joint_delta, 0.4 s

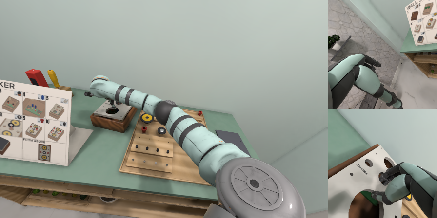R joints 82 38 -52 58 69 -112 117, 711 -262 93, -2 -5 -100, 64 -77 3, 21, tips 14 22 104, 19 56 105, 4 57 105. L joints 57 127 -36 114 113 -58 53, 480 453 317, 13 3 -99, -97 -20 -14, 61, tips 13 11 103, 13 -89 104, 5 -37 63. Torso joints 162. Base. Head -43 29. Camera 184 -60 527, 51 -60 -62, -66 -73 16

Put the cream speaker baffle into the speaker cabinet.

R496496491506483500512485t503526489i499481492m500491496 L500500500500500500500501t500500500i501500500m501501500 B500500500 E501500
